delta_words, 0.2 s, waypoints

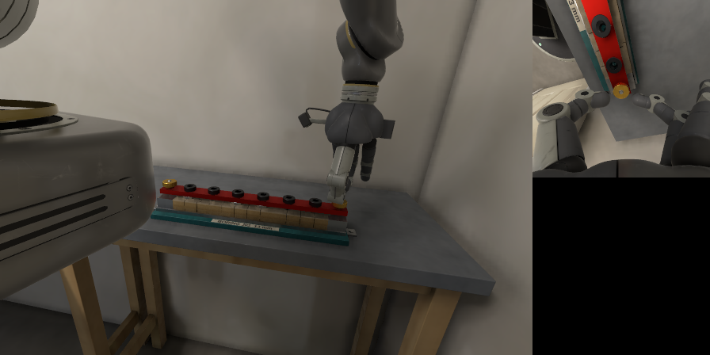R 159 183 439, -1 100 0, 47 0 88, 33, tips 0 -29 158, 30 124 157, 0 27 161, -30 123 158. Base. Camera 268, 2 33 94, 100 -5 0

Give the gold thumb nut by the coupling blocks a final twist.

R down 6 close 1t500500500i500500500m500500500r500503497 B500500500
